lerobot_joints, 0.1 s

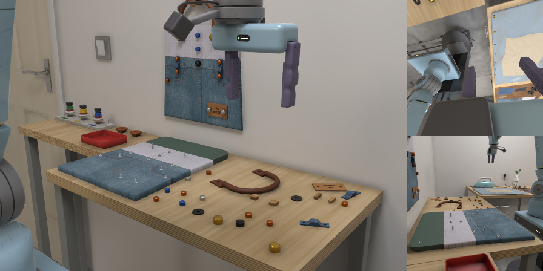R joints 76 7 21 95 -31 94 -84, 277 -349 302, 0 0 -100, 0 -100 0, 72. Torso joints 461. Camera -172 -667 393, 74 62 -27, 64 -77 -1
{"j1.pos": 76.5, "j2.pos": 7.1, "j3.pos": 20.7, "j4.pos": 94.9, "j5.pos": -30.7, "j6.pos": 93.8, "j7.pos": -83.5, "grip.pos": 100, "t1.pos": 461.2}

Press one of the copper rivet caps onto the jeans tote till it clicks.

{"j1.pos": 76.5, "j2.pos": 7.1, "j3.pos": 20.7, "j4.pos": 94.9, "j5.pos": -30.7, "j6.pos": 93.8, "j7.pos": -83.5, "grip.pos": 44, "t1.pos": 461.2}
